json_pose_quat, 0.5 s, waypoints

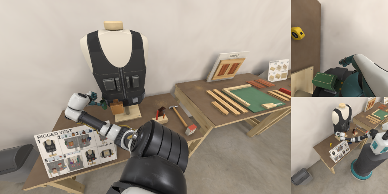R 487 -514 317, -27 -63 -73, 91 -41 1, 96, tips 15 -11 123, 23 104 125, 6 105 125, -10 40 66, -21 39 60. Base. Head -75 39. Camera 18 -88 802, 19 -75 -63, -97 -26 1
{"arm": {"position": [0.487, -0.514, 0.317], "rotation": [0.205, 0.780, 0.506, -0.306], "gripper": 0.096, "thumb": [0.015, -0.011, 0.123], "index": [0.023, 0.104, 0.125], "middle": [0.006, 0.105, 0.125], "ring": [-0.010, 0.040, 0.066], "little": [-0.021, 0.039, 0.060]}, "base": [0.000, 0.000, 0.000], "head": [-1.310, 0.681]}

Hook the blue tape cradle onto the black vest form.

{"arm": {"position": [0.352, -0.450, 0.299], "rotation": [0.317, 0.795, 0.471, -0.214], "thumb": [0.015, -0.012, 0.124], "index": [0.023, 0.105, 0.125], "little": [-0.021, 0.039, 0.059]}}
